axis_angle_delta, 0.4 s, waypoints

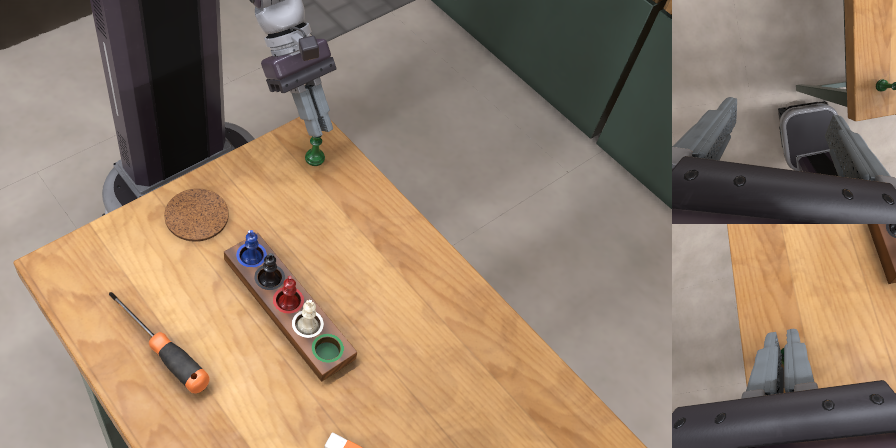R 394 -20 84, 63 -2 -78, -3 -100 -1, 9. L 401 278 224, 25 -18 -95, -30 -95 11, 94. Camera 1082 -602 1084, -43 40 -81, 60 79 7

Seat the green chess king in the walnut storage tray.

right position: 2.0 -0.8 2.0; rotation: 0.08 0.02 -1.00 4.5; gripper: 0.0
left position: 0.0 0.0 0.0
